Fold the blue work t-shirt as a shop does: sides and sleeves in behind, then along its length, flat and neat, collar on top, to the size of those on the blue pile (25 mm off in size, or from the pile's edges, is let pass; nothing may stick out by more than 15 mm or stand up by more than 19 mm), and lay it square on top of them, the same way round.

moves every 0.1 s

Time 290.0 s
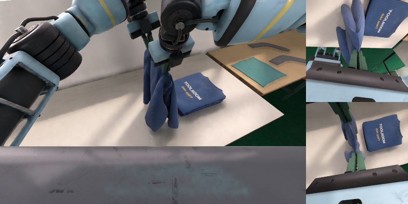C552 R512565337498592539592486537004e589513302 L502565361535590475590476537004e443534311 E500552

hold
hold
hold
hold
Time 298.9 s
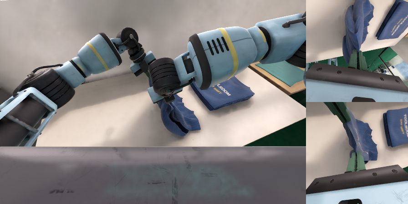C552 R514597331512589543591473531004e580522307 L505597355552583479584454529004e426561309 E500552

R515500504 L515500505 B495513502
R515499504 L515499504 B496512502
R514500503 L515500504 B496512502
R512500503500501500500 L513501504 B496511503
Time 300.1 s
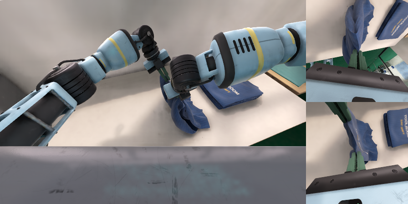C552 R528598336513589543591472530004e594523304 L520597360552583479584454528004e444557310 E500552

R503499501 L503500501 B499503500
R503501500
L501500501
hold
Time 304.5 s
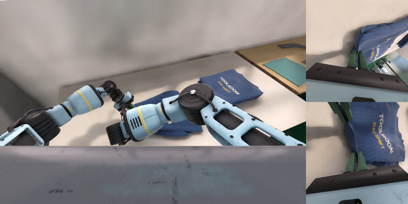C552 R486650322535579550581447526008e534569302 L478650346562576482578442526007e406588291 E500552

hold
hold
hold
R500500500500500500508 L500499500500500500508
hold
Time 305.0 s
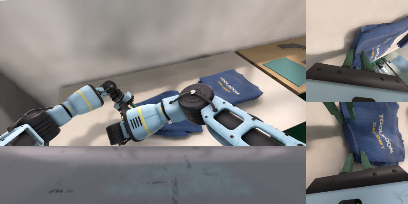C552 R486650322536579550581447526023e534569302 L478650346563576482577442526023e406588291 E500552

R500499500
hold
R498496499500500502503 L498497499500500502503
R495490498498500506500 L495490498499500506500
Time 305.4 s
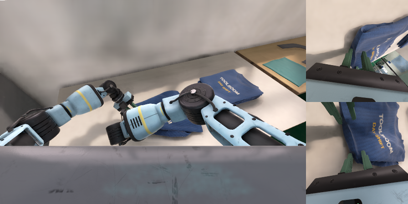C552 R486649322535579550581448527027e534569302 L478649346562576482578443526027e405588291 E500552

R493486498497500508503 L493485498497500508503
R493485498497500509500 L493485498497500509500
R496485495496501509500 L493485500497498509500
R502483493495503508500 L495483504498494509500
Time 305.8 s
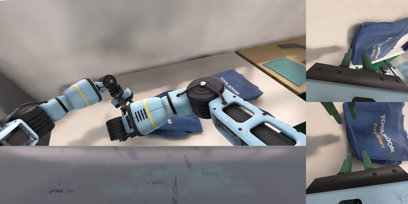C552 R483642320524586546587460528030e540565305 L475643345552583479584455529030e403582293 E500552

R506483490494505507505 L496483508498491509505
R507484489493505507500 L496483509499489509500
R507484489493505507503 L496484509499489509500
R507483489493505507500 L496483509499490509500
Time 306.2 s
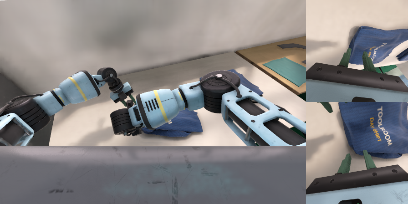C552 R486635316517592536593473525038e549562308 L473635349543589485584467543035e402577296 E500552

R507483489493505507500 L496483508498490509505
R507483489493505507500 L496483508498489509500
R505487492494504505500 L497487506499492507500
R502494496 L499493504500496503500
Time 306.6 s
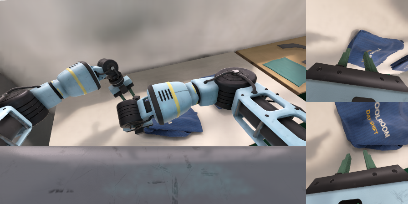C552 R488628311510596526597484521038e558560310 L471628352533594489580478555040e403571299 E500552

R500499499499500500503
hold
hold
hold
L500500500
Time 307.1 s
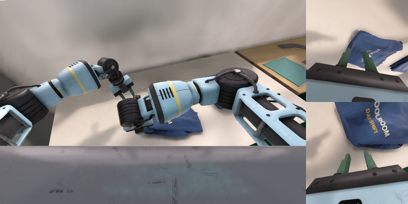C552 R488628311510596525597484521041e558560310 L471628353533594489580478556040e403571299 E500552

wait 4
L501500500
hold
hold
hold
R513496504499505502500 L504496502499495502500
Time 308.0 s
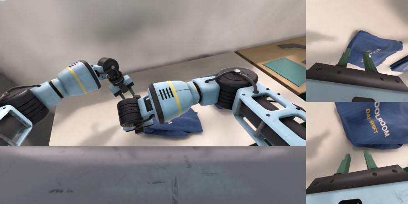C552 R488628311510596525597484521041e558560310 L471628353533594489580478556040e403571299 E500552

R525492508498509504500 L507492504498489504500
R530489511498511505500 L510491504497486505500
R530490511498511504500 L509492504497485505500
R528489511498511503500 L508492504497485504500
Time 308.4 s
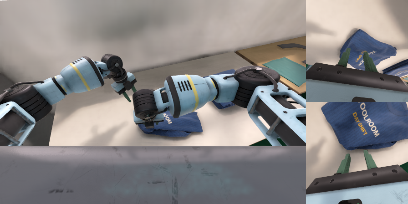C552 R500624315507598521599491506041e572559310 L475625354529595492569486571040e406569301 E500552

R528489510497511503500 L508491504498485504500
R528489510497511503500 L508492504498485504500
R529490511497511503500 L510491504498485503500
R528489511497511503500e529491493 L510491504498485503500
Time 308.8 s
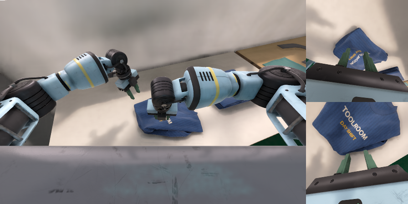C552 R512619320506599516599496490041e586557307 L478621356525597495551491585040e410566303 E500552

R528489510497511503500 L508492504498485504503
R528489510497510503500 L508492504498485503500
R529490511497511502500 L509492505499485503500
R528489511497511502500 L510491505499485503500
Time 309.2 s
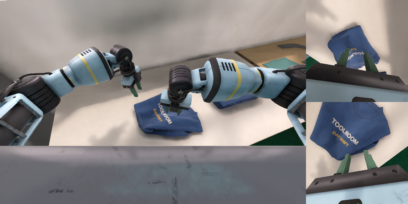C552 R525614325504599511597499474041e598554303 L482617358521598498531496595043e414564306 E500552

R528489511497511502503 L509491504499485503500
R529489510497511502500 L508491504499484503500
R528489510497511502500 L508491504499484503500
R528489511497511502500 L509492504499485502500
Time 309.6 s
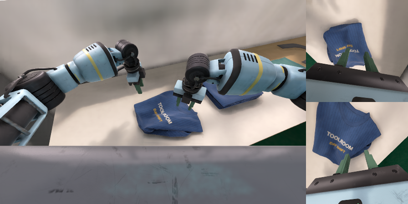C552 R537610329502600506591501458044e608552298 L486613360517599501507498600043e419561307 E500552

R528489511497511502500 L509492504500485502500
R529489511497511501500 L509491504500485503500
R527490510497511501500 L509492504500485502500
R520493507498509501500 L507496502499483501500
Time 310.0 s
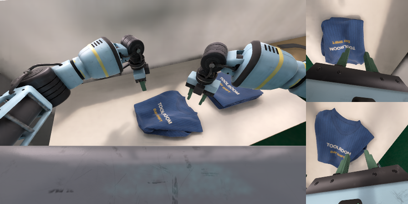C552 R549605334500600501583501444044e615550293 L490610362514599504485498599043e423559309 E500552

R511496505499507500500 L505499500498482500500
R507497504500506500500 L504499500497482499500
R507497504500506500500 L503500500497482498500
R508497504500506500500 L504500499498482498500
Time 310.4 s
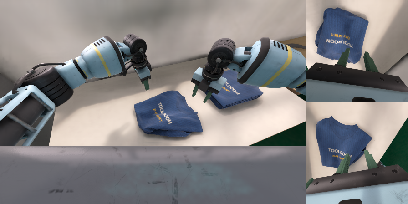C552 R553603336500600500577500436044e617549292 L492609362514599504459502591043e425559309 E500552

R508497504500506500500 L505500499498482499500
R508498504500506500500 L505500500498481499500
R508498504500506499500 L505501500497481499500
R507497504500506499500 L504500499497482499500
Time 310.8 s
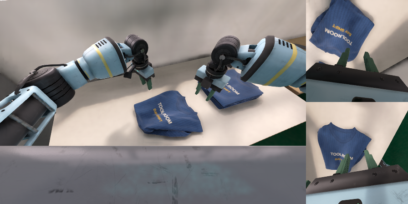C552 R557602337500600500571500429044e618549291 L494609361514599504435506575043e426560309 E500552

R507497503500506500500e503495498 L504500499497482499503
R508497503500506500500 L504500499498482499500
R508497504500506500500 L504500500498482499500
R508497504500506500500 L504500500497482498500
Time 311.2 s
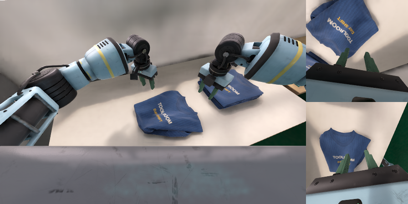C552 R560601339500600500564500423044e620547290 L496609361515599505417510555046e427561309 E500552

R508498504500506500500 L504500500497482498500
R508498504500506500500 L505500499497482499500
R507497504500506500500 L505500499497481499500
R507497504500506500500 L505500499497481499500
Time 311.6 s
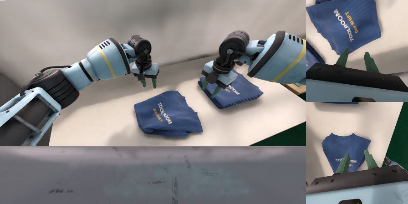C552 R563600341500600500556500417044e621547289 L498609361516599505405514529046e429562309 E500552

R508497504500506500500 L504500500497482499500
R508497504500506500500 L504500500497482499500
R507497504500506500500 L504500499498482499500
R507497504500506500500 L504500499498482499500
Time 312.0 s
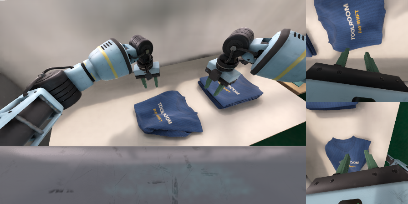C552 R567599342500600500549500413044e621546288 L500609360516599505401516501046e430562309 E500552

R508497503501506500500 L504500500497482498500
R508498503501506500500 L505500500497482498500
R508498504500506500500 L505500499497482499500
R507497504500506500500 L505500499497482499500
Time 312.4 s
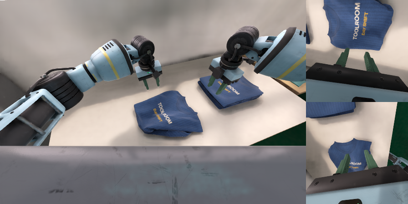C552 R570597344500600500541500409044e623546287 L502609360517598506405518474046e431563309 E500552

R507497504500506500500 L504500500497482499500
R508497504500506500500 L504500500497482499500
R508497504500506500500 L504500499497481498500
R508497504500506500500 L504500499496481498500
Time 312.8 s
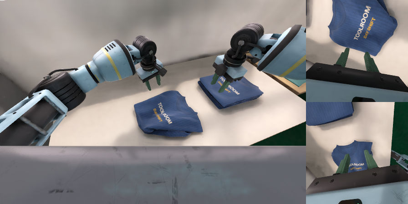C552 R573596345500600501533501406044e623545286 L503609360517598506415518451046e433564309 E500552

R508497504500506500500 L504500500496482499500
R508497504500506500500 L505500500497482499500
R508498503500506500500 L505501499497482499500
R507498503500506500500 L504501499497482498500
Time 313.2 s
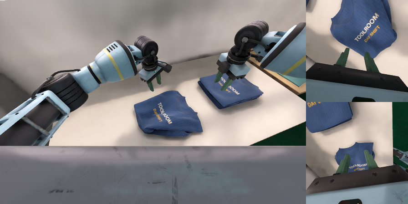C552 R576595347500600500524500403044e624545286 L505609360518598506432517428046e435565309 E500552

R507497504500506500500 L504500500497482498500
R507497504500506500500 L504500500497482499500e505505499
R508497504500506500500 L505500500496482499503
R508498504500506500500 L505500499496482498500
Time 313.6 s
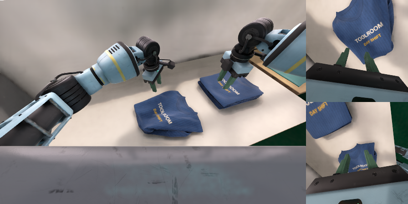C552 R580594349500600500514500401044e624544285 L507609359519598506458514410049e437566308 E500552

R508497504500506500500 L504499499497482498500
R507497504500506500500 L504500499497482499500
R507497504500506500500 L504500500497482499500
R508498504500506500500 L504500500496482499500
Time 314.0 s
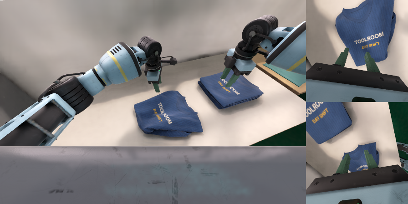C552 R583592351500600500505500400044e624544285 L509609359519598507484510402049e438567308 E500552

R508498503500505500500 L504501499496483499500
R505498502500503500500 L503500500498490499500
L501500500
hold
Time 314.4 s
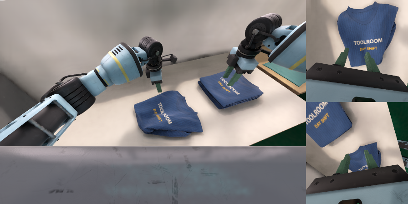C552 R586592352500600500500500400044e625544285 L510609359520598506500507400049e439568308 E500552

L500500500500500500500
hold
B500498501
B501494503
B502490506
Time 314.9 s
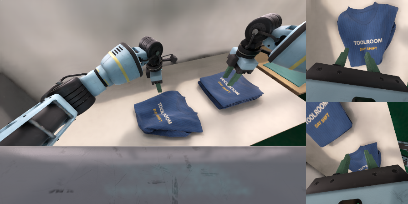C552 R586592352500600500500500400044e625544285 L511609359520598506500507400049e440568308 E500552

B502486508
B503483510
B504479512
B504476514
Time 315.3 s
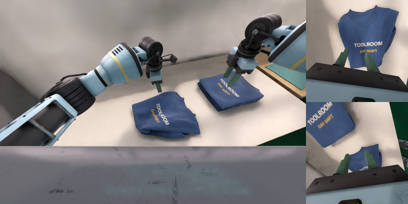C552 R585592352500600500500500400044e626544286 L510609359520598507500507400049e440568308 E500552

B505473515
B506470517
B506467519
B506465520
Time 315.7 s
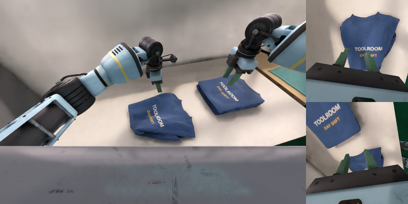C552 R586592352500600500500500400044e625544285 L510609359520598506500507400049e440568308 E500552

B506464520
B507463521
B507462522
B507462522
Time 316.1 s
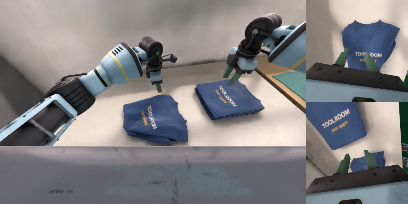C552 R585592352500600500500500400044e625544285 L510609359520598507500507400049e439568308 E500552

B507462522
B507462522
B507463521
B507464520
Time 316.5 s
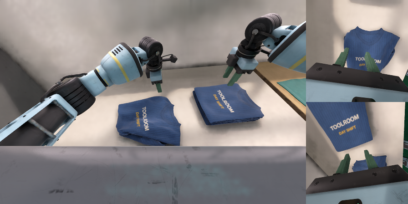C552 R585592352500600500500500400044e624544285 L510609359520598507500507400049e439568308 E500552

B506466520
B506468519
B505471517
B505474515
